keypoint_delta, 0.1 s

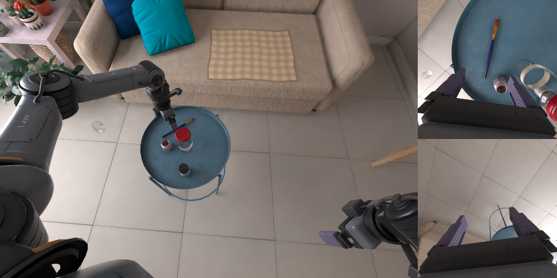R 325 526 7, 0 100 0, -83 0 -56, 94. L -189 789 460, 0 100 0, 57 0 -82, 94. Base. Head 34 65. Camera 1412, 0 91 42, 100 0 0

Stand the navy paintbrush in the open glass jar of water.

R500501500 L499506499501501500501501500 B500500500
